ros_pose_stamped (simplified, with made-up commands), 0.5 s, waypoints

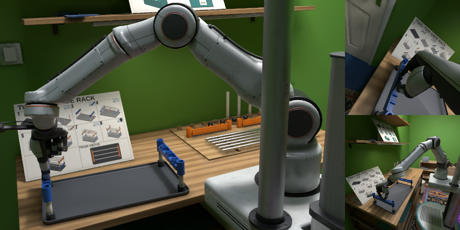R 535 563 117, 5 1 -100, 99 -10 5, 17, tips 21 40 176, 22 92 178, 10 64 89, -14 61 80, -33 59 72. Base. Camera -587 606 602, 88 -38 -29, -41 -91 -4
pose: {position: {x: 0.5349, y: 0.5627, z: 0.1174}, orientation: {x: 0.741, y: 0.671, z: 0.020, w: 0.014}}
gripper: {position: 0.0168}
thumb: {thumb_x: 0.0209, thumb_y: 0.0400, thumb_z: 0.1759}
index: {index_x: 0.0217, index_y: 0.0920, index_z: 0.1781}
middle: {middle_x: 0.0096, middle_y: 0.0641, middle_z: 0.0894}
ring: {ring_x: -0.0138, ring_y: 0.0608, ring_z: 0.0795}
little: {little_x: -0.0325, little_y: 0.0592, little_z: 0.0721}
base: {forward: 0.0000, left: 0.0000, turn_left: 0.000}

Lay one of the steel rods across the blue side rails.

pose: {position: {x: 0.5345, y: 0.5629, z: 0.1772}, orientation: {x: 0.741, y: 0.671, z: 0.021, w: 0.014}}
gripper: {position: 0.0152}
thumb: {thumb_x: 0.0209, thumb_y: 0.0407, thumb_z: 0.1769}
index: {index_x: 0.0218, index_y: 0.0922, index_z: 0.1781}
middle: {middle_x: 0.0085, middle_y: 0.0621, middle_z: 0.1000}
ring: {ring_x: -0.0139, ring_y: 0.0576, ring_z: 0.0910}
little: {little_x: -0.0303, little_y: 0.0558, little_z: 0.0798}
